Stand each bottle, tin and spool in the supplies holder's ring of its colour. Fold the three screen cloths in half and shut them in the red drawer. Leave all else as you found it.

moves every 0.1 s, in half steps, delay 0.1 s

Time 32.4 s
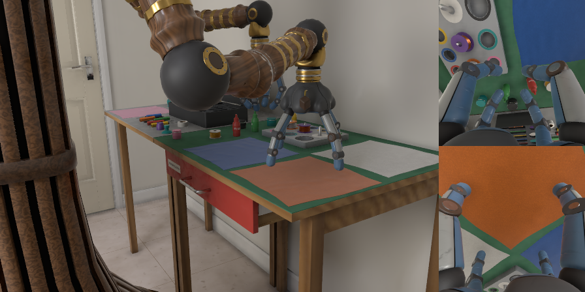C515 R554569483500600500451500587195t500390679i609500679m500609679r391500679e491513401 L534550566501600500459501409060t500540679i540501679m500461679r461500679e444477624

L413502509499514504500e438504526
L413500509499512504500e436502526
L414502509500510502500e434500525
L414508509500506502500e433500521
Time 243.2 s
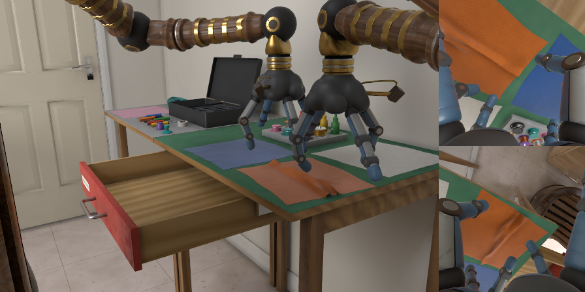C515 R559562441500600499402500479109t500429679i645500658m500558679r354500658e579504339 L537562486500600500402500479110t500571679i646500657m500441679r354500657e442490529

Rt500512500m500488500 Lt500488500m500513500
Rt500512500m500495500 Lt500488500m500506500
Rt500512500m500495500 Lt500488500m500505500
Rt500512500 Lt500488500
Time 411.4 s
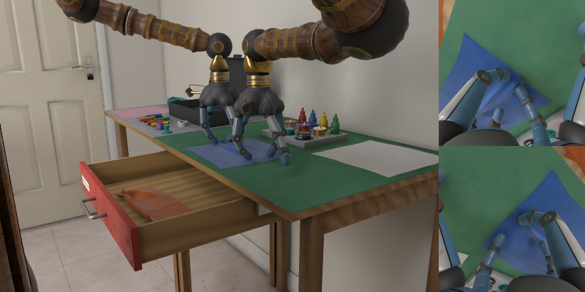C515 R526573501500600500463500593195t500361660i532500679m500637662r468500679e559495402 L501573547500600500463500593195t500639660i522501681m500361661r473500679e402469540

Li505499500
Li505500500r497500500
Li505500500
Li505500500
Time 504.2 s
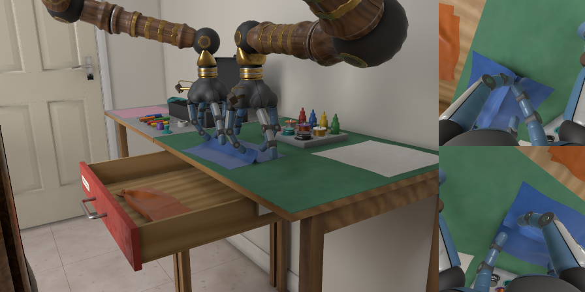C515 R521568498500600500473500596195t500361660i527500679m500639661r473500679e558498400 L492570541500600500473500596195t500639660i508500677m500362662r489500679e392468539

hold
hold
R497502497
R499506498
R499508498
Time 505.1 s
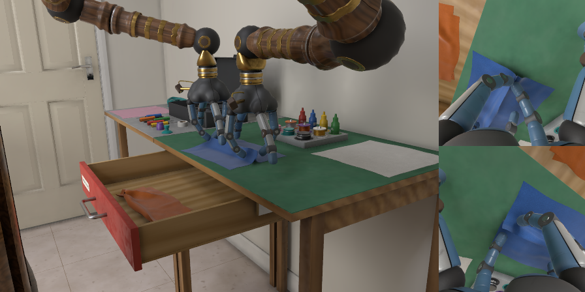C515 R521572499500600500473500596195t500361660i527500679m500639661r473500679e557499400 L492570541500600500473500596195t500639660i508500677m500362662r489500679e392468539

R499508498
hold
hold
hold
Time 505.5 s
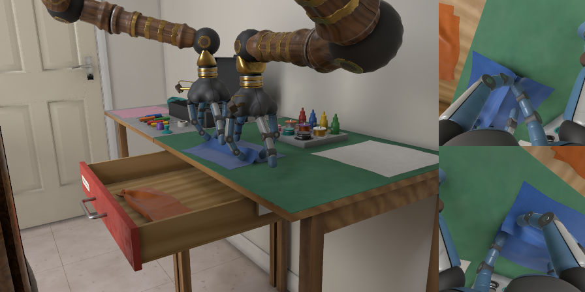C515 R521573499500600500473500596195t500361660i527500679m500639661r473500679e556500400 L492570541500600500473500596195t500639660i508500677m500362662r489500679e392468539

Ri495500500r505500500
hold
Ri495500500r505500500
Ri495500500r505500500
Ri495500500r505500500
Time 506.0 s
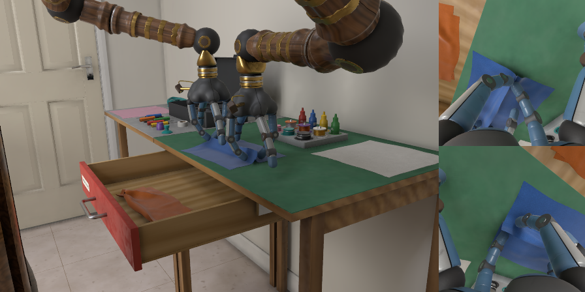C515 R521573499500600500473500596195t500361660i522500679m500639661r478500679e556500400 L492570541500600500473500596195t500639660i508500677m500362662r489500679e392468539

Ri495500500r505500500
Ri495500500r505500500
Ri495500500r505500500
Ri495500499r506500499
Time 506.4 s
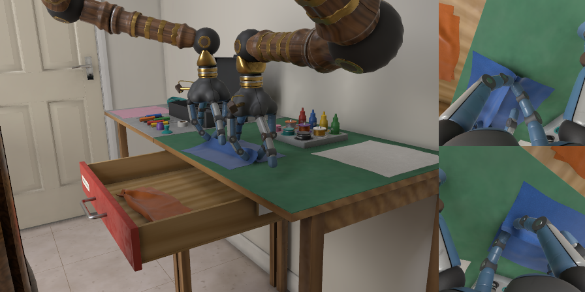C515 R521573499500600500473500596195t500361660i517500679m500639661r483500679e556500400 L492570541500600500473500596195t500639660i508500677m500362662r489500679e392468539

Ri494500499r507500498
Ri493500498r508500497
Ri493500497r507500497
Ri494500497
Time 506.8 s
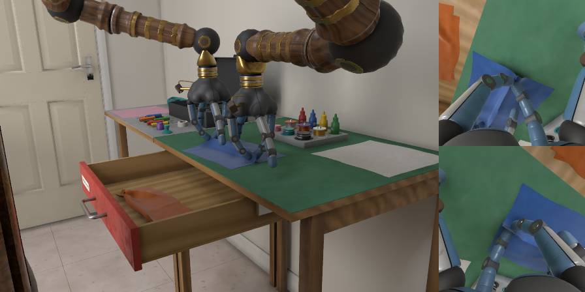C515 R521573499500600500473500596195t500361660i511500678m500639661r490500678e556500400 L492570541500600500473500596195t500639660i508500677m500362662r489500679e392468539

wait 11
Li505500501r495500501
hold
Li505500501
Li505500501r495500500
Li505500500r495500500
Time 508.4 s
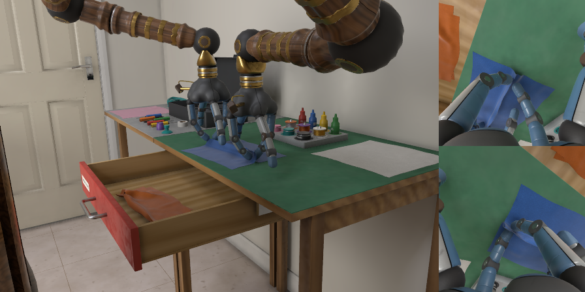C515 R521573499500600500473500596195t500361660i510500678m500639661r491500678e556500400 L492570541500600500473500596195t500639660i512500678m500362662r486500679e392468539

Li505500500r495500500
Li505500500r495500500
Li505500500r495500500
Li505500500r495500500
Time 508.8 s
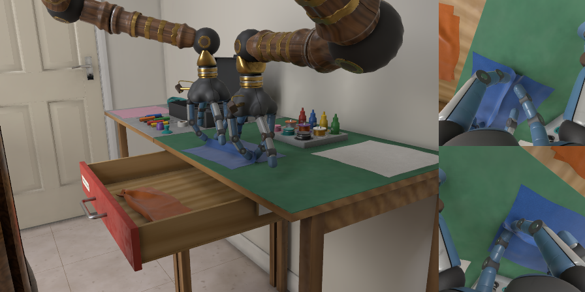C515 R521573499500600500473500596195t500361660i510500678m500639661r491500678e556500400 L492570541500600500473500596195t500639660i518500678m500362662r480500679e392468539

Li506500500r495500500
Li506500501r496500500
hold
hold
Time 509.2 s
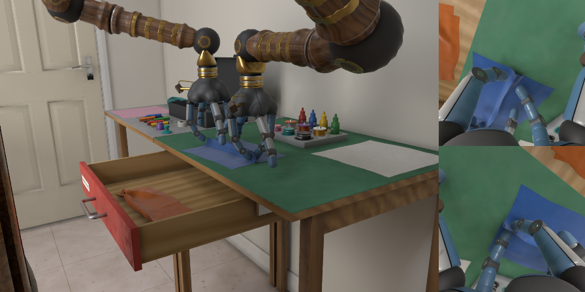C515 R521573499500600500473500596195t500361660i510500678m500639661r491500678e556500400 L492570541500600500473500596195t500639660i524500678m500362662r475500679e392468539

L500500497
L500504497
L500506497
L500508497
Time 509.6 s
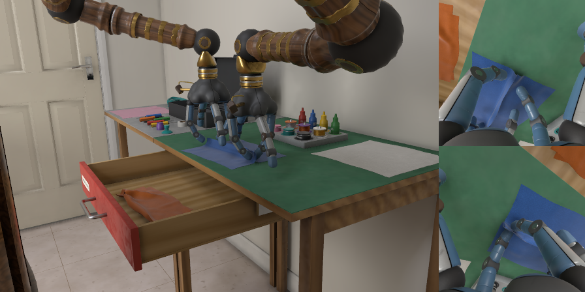C515 R521573499500600500473500596195t500361660i510500678m500639661r491500678e556500400 L492570541500600500473500596195t500639660i527500679m500362662r473500679e392469539

L500508497
L499508496
L499508496
L500506497
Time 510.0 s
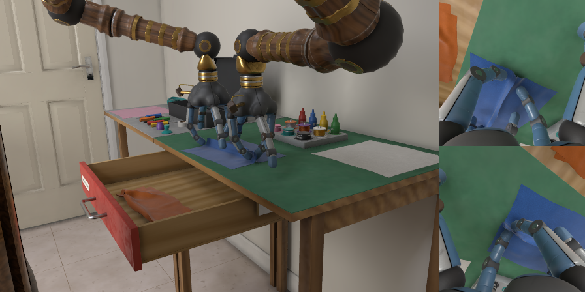C515 R521573499500600500473500596195t500361660i510500678m500639661r491500678e556500400 L492573541500600500473500596195t500639660i527500679m500362662r473500679e392470539

hold
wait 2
Li495500500r505500500
hold
Li495500500r505500500
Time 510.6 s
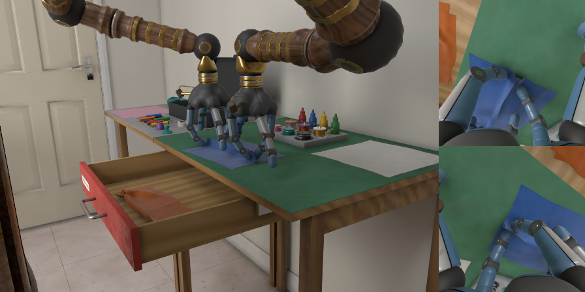C515 R521573499500600500473500596195t500361660i510500678m500639661r491500678e556500400 L492574541500600500473500596195t500639660i527500679m500362662r473500679e392471538

Li495500500r505500500
Li495500500r505500500
Li495500500r505500500
Li495500500r505500500
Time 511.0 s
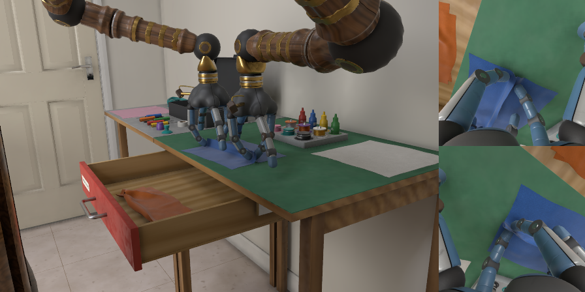C515 R521573499500600500473500596195t500361660i510500678m500639661r491500678e556500400 L492574541500600500473500596195t500639660i520500679m500362662r480500679e392471538

Li495500499r505500500
Li494500499r506500499
Li493500498r507500497
Li493500497r508500496
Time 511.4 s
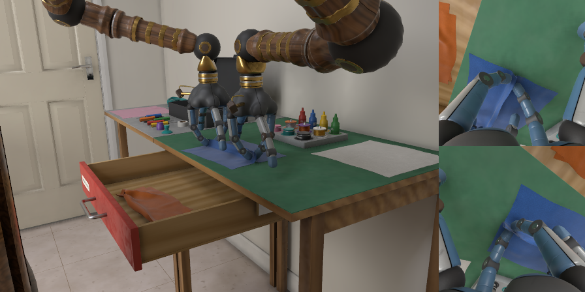C515 R521573499500600500473500596195t500361660i510500678m500639661r491500678e556500400 L492574541500600500473500596195t500639660i514500679m500362662r486500679e392471538

Li494500497r507500497
hold
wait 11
R500496497 L500496497
R500492497 L500492497
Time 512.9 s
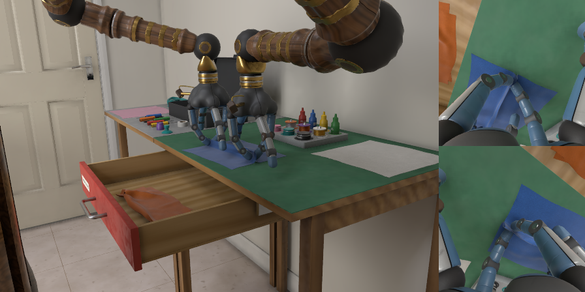C515 R521573499500600500473500596195t500361660i510500678m500639661r491500678e556500400 L492574541500600500473500596195t500639660i510500678m500362662r491500678e392471538

R497486497 L500486497
R497482497 L499480498
R497478497 L499476498
R497474497e505484506 L499474498
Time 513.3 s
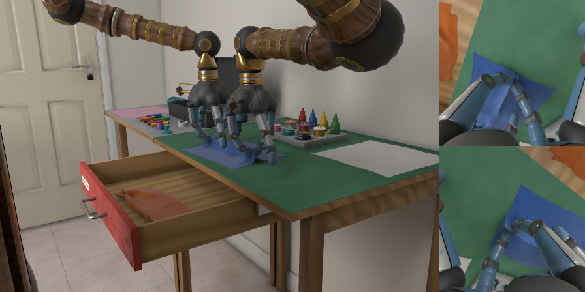C515 R521572499500600500473500596195t500361660i510500678m500639661r491500678e557499400 L492572541500600500473500596195t500639660i510500678m500362662r491500678e392470539

R496472495 L500470500
R496470495 L502468499
R496470495 L500468497
R497468497 L500470497
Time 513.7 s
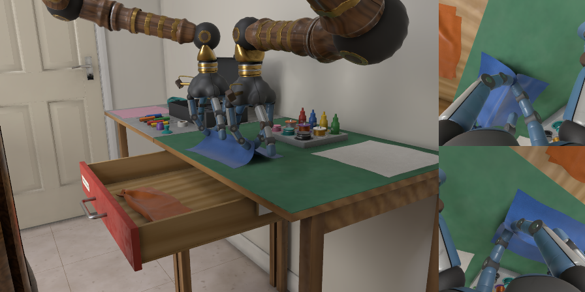C515 R520565498500600500473500596195t500361660i510500678m500639661r491500678e558496401 L492565542500600500473500596195t500639660i510500678m500362662r491500678e391467539

R496470495 L500470500e504482505
R498470494 L500468500e504480505
R499470496 L500468497
R497468497 L500468497
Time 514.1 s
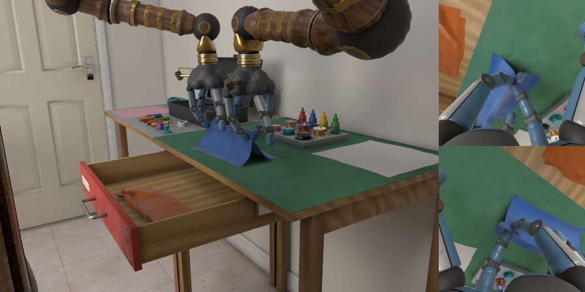C515 R520559498500600500473500596195t500361660i510500678m500639661r491500678e559494401 L492559542500600500473500596195t500639660i510500678m500362662r491500678e391462540

R496468495 L502468499
R496470495 L502468499
R496470495 L500470497
R496470495 L500470497
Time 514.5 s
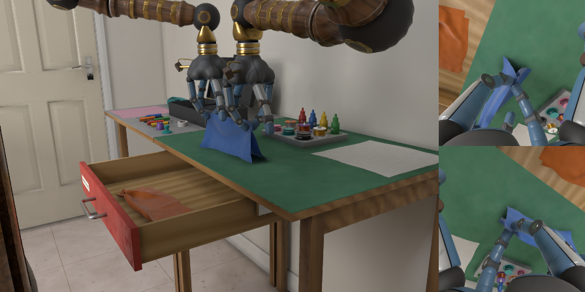C515 R519552498500600500473500596195t500361660i510500678m500639661r491500678e560492402 L493552542500600500473500596195t500639660i510500678m500362662r491500678e390459540

R497470497e503482510 L502470499
R497472497e505480509 L500472497
R499476496 L500476497
R499480496 L500480497
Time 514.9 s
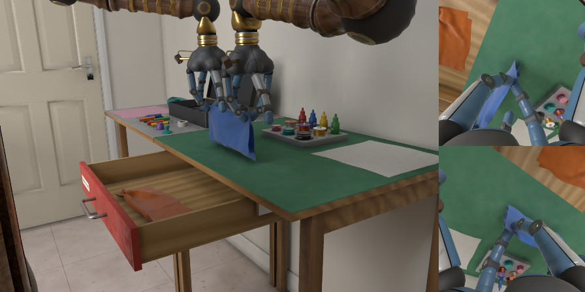C515 R519546497500600500473500596195t500361660i510500678m500639661r491500678e561489403 L493546542500600500473500596195t500639660i510500678m500362662r491500678e390456541

R497484497 L500486497e507492502
R497490497 L500490497e507492502
hold
hold
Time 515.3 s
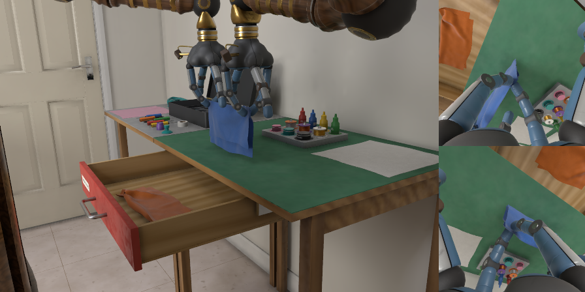C515 R518543497500600500473500596195t500361660i510500678m500639661r491500678e562487403 L493543542500600500473500596195t500639660i510500678m500362662r491500678e390454541

hold
hold
hold
hold
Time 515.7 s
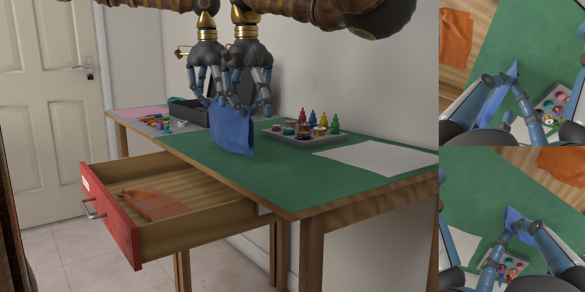C515 R518543497500600500473500596195t500361660i510500678m500639661r491500678e562487403 L493543542500600500473500596195t500639660i510500678m500362662r491500678e390454541

hold
hold
Lt500489508
Lt500486510
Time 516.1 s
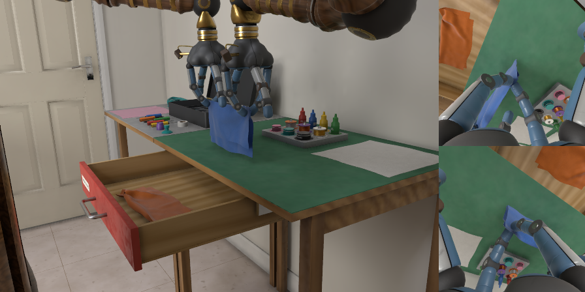C515 R518543497500600500473500596195t500361660i510500678m500639661r491500678e562487403 L493543542500600500473500596195t500639660i510500678m500362662r491500678e390454541

Lt500487509
Lt500492506
Lt500492506
Lt500493505
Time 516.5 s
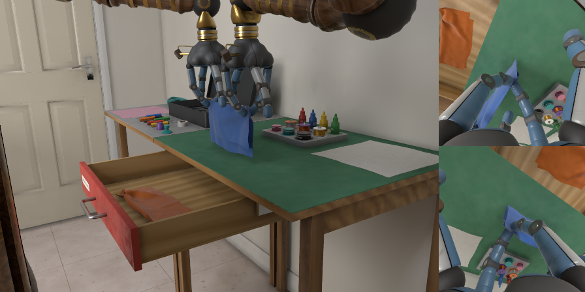C515 R518543497500600500473500596195t500361660i510500678m500639661r491500678e562487403 L493543542500600500473500596195t500624672i510500678m500362662r491500678e390454541

Lt500498502
Lt500502500
hold
hold
Rt500513510
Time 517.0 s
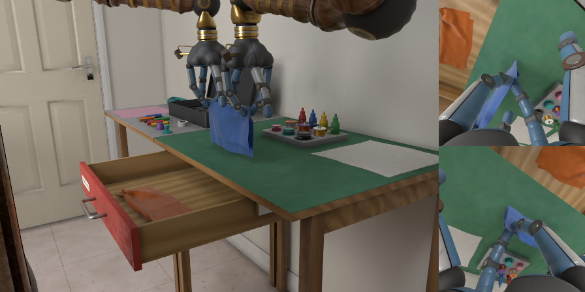C515 R518543497500600500473500596195t500361660i510500678m500639661r491500678e562487403 L493543542500600500473500596195t500621675i510500678m500362662r491500678e390454541

Rt500514510
Rt500514509
Rt500512507
hold
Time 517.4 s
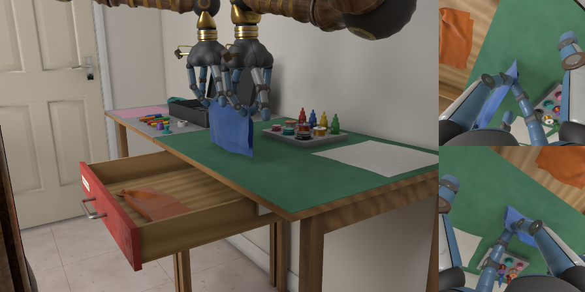C515 R518543497500600500473500596195t500375670i510500678m500639661r491500678e562487403 L493543542500600500473500596195t500621675i510500678m500362662r491500678e390454541

Rt500507505
Rt500503503
Rt500500501
Rt500496498
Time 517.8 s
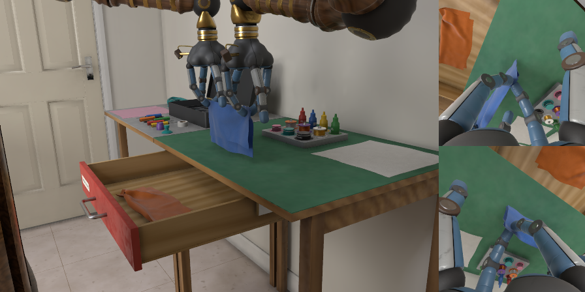C515 R518543497500600500473500596195t500384677i510500678m500639661r491500678e562487403 L493543542500600500473500596195t500621675i510500678m500362662r491500678e390454541

hold
Rt500497499
hold
hold
R496496495 L497496497
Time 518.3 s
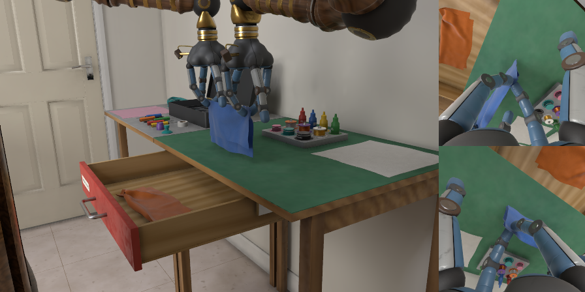C515 R518543497500600500473500596195t500380675i510500678m500639661r491500678e562487403 L493543542500600500473500596195t500621675i510500678m500362662r491500678e390454541

R495496494 L495496494
R491498492 L491498492
R487500490 L487498490
R481498487 L483498488
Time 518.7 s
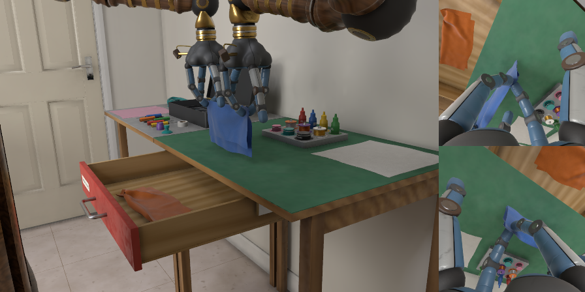C515 R517543496500600500473500596195t500380675i510500678m500639661r491500678e562488403 L491543541500600500473500596195t500621675i510500678m500362662r491500678e389454541

R479498484 L480498485
R475498482 L476498483
R473498480 L475498482
R471498480e502488506 L472498482
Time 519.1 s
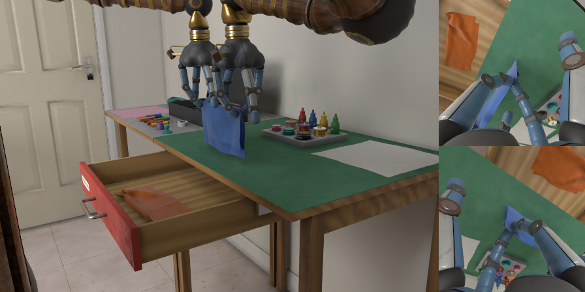C515 R512543494500600500473500596195t500380675i510500678m500639661r491500678e561489403 L487543539500600500473500596195t500621675i510500678m500362662r491500678e384454540

R471500480e509474508 L471498480
R471498480e504482507 L471498480
R469498479 L471498480
R469500479 L469498479e475496492
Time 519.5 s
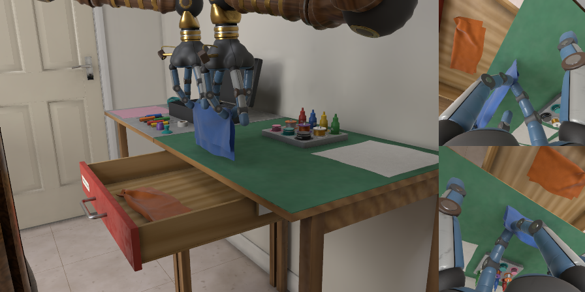C515 R505543490501600500473500596195t500380675i510500678m500639661r491500678e562486404 L480543535500600500473500596195t500621675i510500678m500362662r491500678e378454538

R468500480 L468500477e475494492
R467502478 L467502478
R467504478 L467504478
R468506480 L469506479
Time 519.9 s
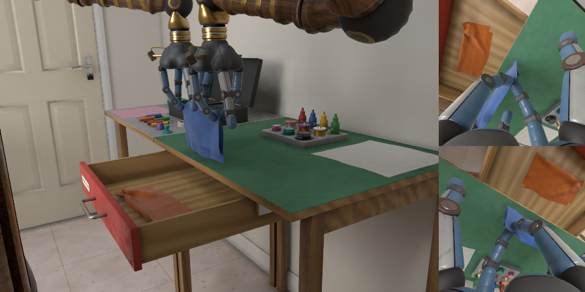C515 R498544486500600500473500596195t500380675i510500678m500639661r491500678e561489404 L473544531500600500473500596195t500621675i510500678m500362662r491500678e371453536

R469508479 L471508480
R473510480 L472508482
R476512483 L476510483
R479516484e493506504 L479516484
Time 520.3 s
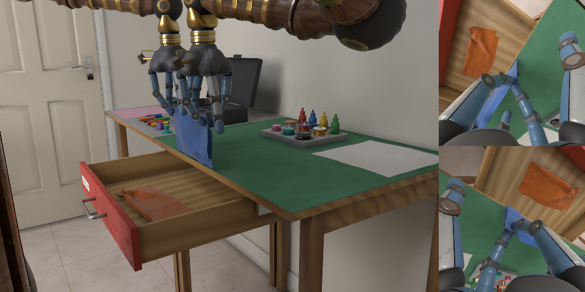C515 R492546483500600500473500596195t500380675i510500678m500639661r491500678e559491404 L467546528500600500473500596195t500621675i510500678m500362662r491500678e365454533

R480524485 L481524487
R483530488 L484530487
R485534489 L485532489
R491534492 L490532490
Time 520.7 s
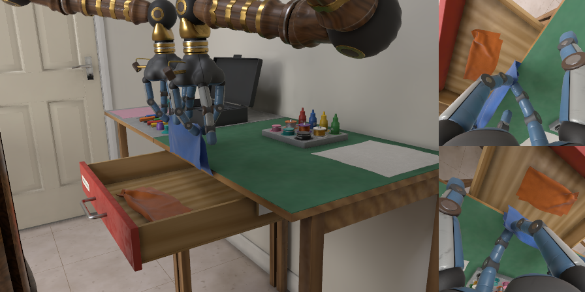C515 R487552480500600500473500596195t500380675i510500678m500639661r491500678e557494404 L463552525500600500473500596195t500621675i510500678m500362662r491500678e362457531

R495532494 L493532495
R496530495 L496532495
R496530495 L496528495
R497526497 L496526495
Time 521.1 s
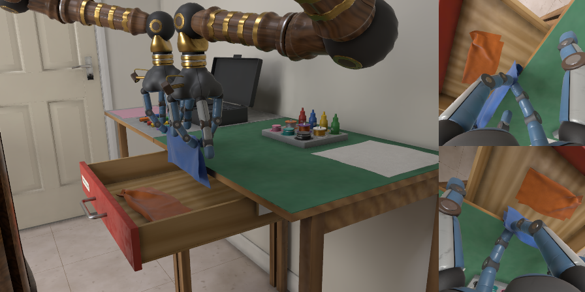C515 R486559479500600500473500596195t500380675i510500678m500639661r491500678e555498402 L461560525500600500473500596195t500621675i510500678m500362662r491500678e361461530

R499522496e499504498 L497524497
R499520496 L500520497e507508502
R500516497 L500514497
R500510497 L500508497
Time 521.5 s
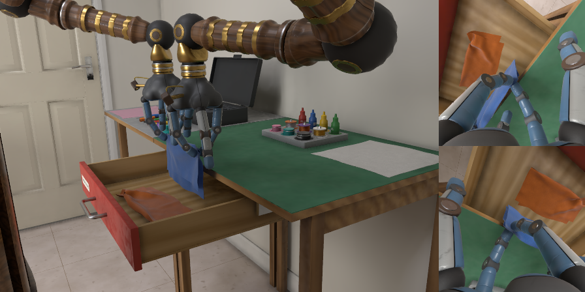C515 R486565479500600500473500596195t500380675i510500678m500639661r491500678e555500402 L461565524500600500473500596195t500621675i510500678m500362662r491500678e361464530

R500506497 L500504497
L499502498
hold
L499498496
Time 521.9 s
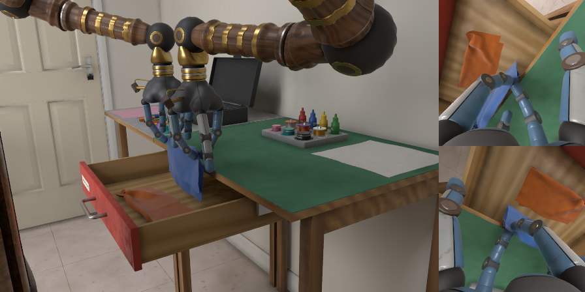C515 R486566479500600500473500596195t500380675i510500678m500639661r491500678e555501401 L461566525500600500473500596195t500621675i510500678m500362662r491500678e361465530

hold
hold
hold
hold
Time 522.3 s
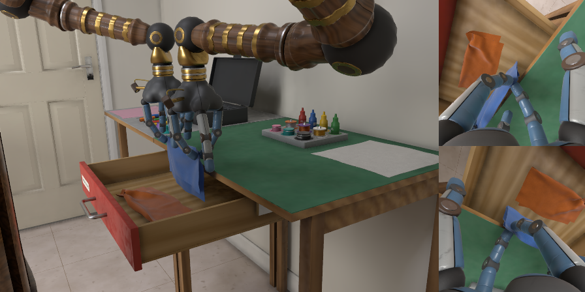C515 R486566479500600500473500596195t500380675i510500678m500639661r491500678e555501401 L461566524500600500473500596195t500621675i510500678m500362662r491500678e361465530

hold
hold
hold
hold
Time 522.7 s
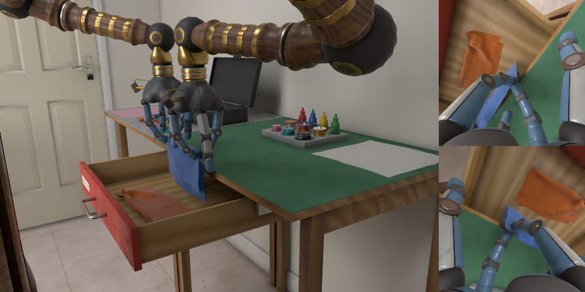C515 R486566479500600500473500596195t500380675i510500678m500639661r491500678e555501401 L461566524500600500473500596195t500621675i510500678m500362662r491500678e361465530

hold
hold
hold
hold
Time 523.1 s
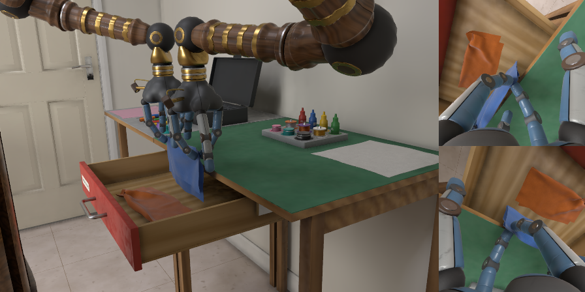C515 R486566479500600500473500596195t500380675i510500678m500639661r491500678e555501401 L461566524500600500473500596195t500621675i510500678m500362662r491500678e361465530

hold
hold
R499500496 L500500497
R497504497 L499502498
R499508498 L499506498
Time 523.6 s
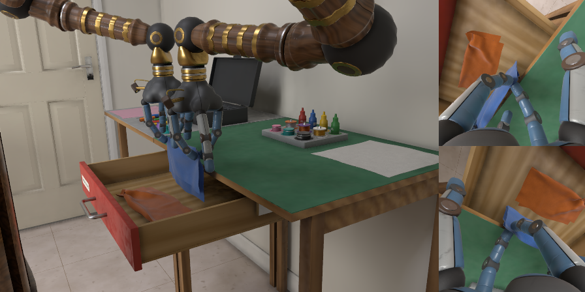C515 R486566479500600500473500596195t500380675i510500678m500639661r491500678e555501401 L461566524500600500473500596195t500621675i510500678m500362662r491500678e361465530

R499510498 L497510497
R497512497 L499512496
R495516494 L496514495
R494516492 L495516494
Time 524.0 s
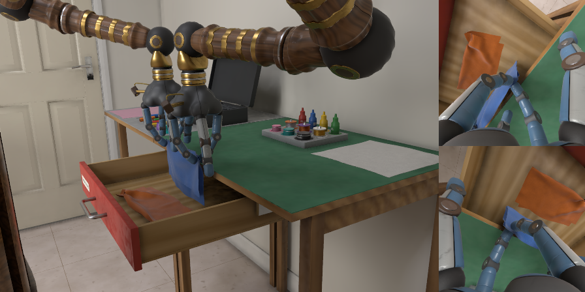C515 R486569479500600500473500596195t500380675i510500678m500639661r491500678e554502401 L461569524500600500473500596195t500621675i510500678m500362662r491500678e361467529

R492516494 L491516492
R487516490 L487516490
R481516487 L483516488
R480516485 L481516487
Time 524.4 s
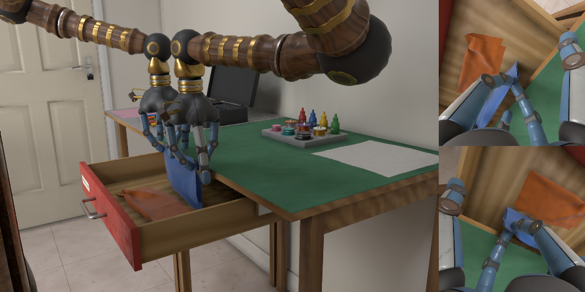C515 R483573478500600500473500596195t500380675i510500678m500639661r491500678e553504400 L458573523500600500473500596195t500621675i510500678m500362662r491500678e360469528

R481516487 L480516485
R481518487 L480516485
R481518487 L481516487
R481518487 L484518487
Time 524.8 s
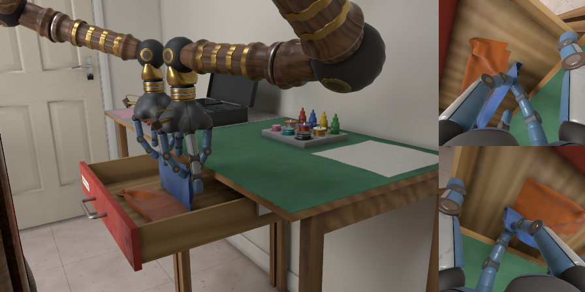C515 R479578475500600500473500596195t500380675i510500678m500639661r491500678e550507400 L454577521500600500473500596195t500621675i510500678m500362662r491500678e357471526

R484518487e493506504 L483518488
R484518487e493504504 L481518487
R483518488 L483516486
R481518487 L483516488
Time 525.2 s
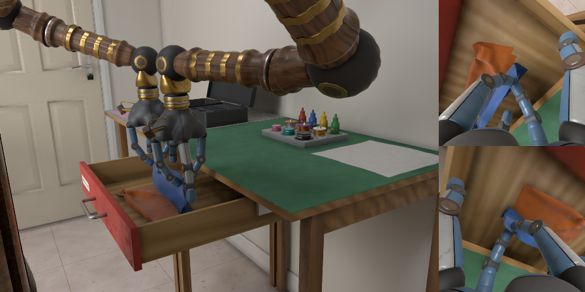C515 R475581473500600500473500596195t500380675i510500678m500639661r491500678e549509400 L450581519500600500473500596195t500621675i510500678m500362662r491500678e354473523

R483518486 L483518488
R483518488 L484518487
R483518488 L484518487
R483518488 L481518487
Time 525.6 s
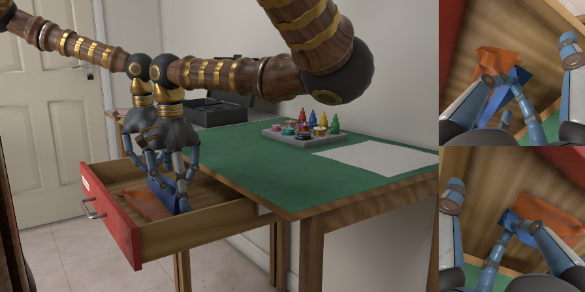C515 R471586471500600500473500596195t500380675i510500678m500639661r491500678e546512399 L446586516500600500473500596195t500621675i510500678m500362662r491500678e351474521

R483520488 L483518488
R484520487 L483518488
R484518487 L483518488
R484518487 L483518488
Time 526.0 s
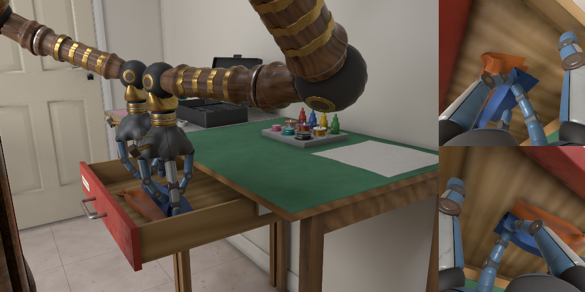C515 R468590469500600500473500596195t500380675i510500678m500639661r491500678e544514398 L443590514500600500473500596195t500621675i510500678m500362662r491500678e348476519

R484518487 L484518487
R483518488 L485516489
R484516490e491504505 L485516489
R487512490 L485514489
